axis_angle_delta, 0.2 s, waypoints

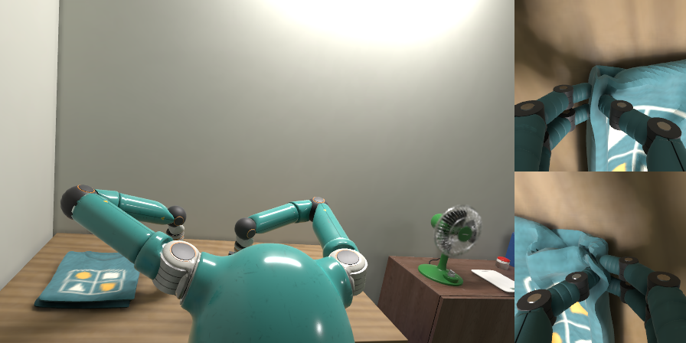R 355 10 58, 18 -5 -98, -93 32 -18, 0, tips 0 -8 145, 12 7 146, -12 8 146. L 431 232 56, 17 -7 -98, 93 -32 18, 3, tips 0 6 144, 12 -15 147, -12 -13 147. Base. Camera -677 250 669, 96 -23 -18, -21 -97 14

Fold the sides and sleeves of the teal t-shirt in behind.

right position: -1.0 0.3 -1.4; rotation: 0.26 0.97 0.00 1.8; thumb: 0.0 2.1 -1.2; index: 0.0 -1.7 -0.8; middle: 0.0 -1.5 -0.8
left position: -1.0 0.3 -1.4; rotation: 0.45 0.89 0.00 1.4; gripper: 0.0; thumb: 0.0 -2.0 -1.1; index: 0.0 1.7 -0.8; middle: 0.0 1.7 -0.8
base: 0.0 0.0 0.0
